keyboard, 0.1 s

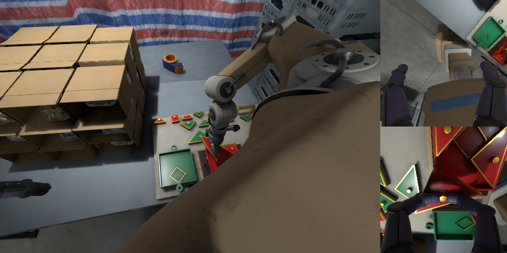R 95 595 297, -1 100 1, 14 1 -99, 8, tips 0 -13 129, 0 11 130. L -264 228 -8, 0 100 0, 67 0 74, 126, tips 0 75 146, 0 -74 147. Base. Head -48 56. Camera 709, 0 83 56, 100 0 0

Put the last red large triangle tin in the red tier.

R> d4 f4 s15 e5 x8
